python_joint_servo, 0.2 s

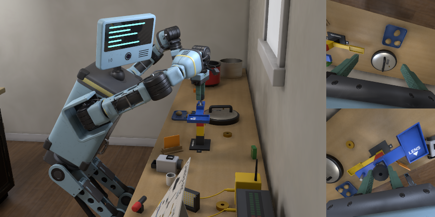R joints 146 5 -87 65 111 -105 -99, 535 -1 258, 0 0 -100, -31 -95 0, 37. L joints 160 63 -84 113 -65 112 -124, 403 318 309, 21 -1 -98, -1 100 -1, 110. Torso joints 346. Base. Camera 650 -1683 792, -16 93 -33, 99 16 -3
right.servo_j([2.547, 0.088, -1.515, 1.134, 1.930, -1.828, -1.725])
right.gripper.move(0.037)
left.servo_j([2.797, 1.103, -1.462, 1.980, -1.139, 1.948, -2.159])
left.gripper.move(0.110)
torso.move(0.346)
base.move(0.000, 0.000, 0.000)

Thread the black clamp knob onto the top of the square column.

right.servo_j([2.542, 0.095, -1.515, 1.147, 1.927, -1.823, -1.720])
right.gripper.move(0.033)
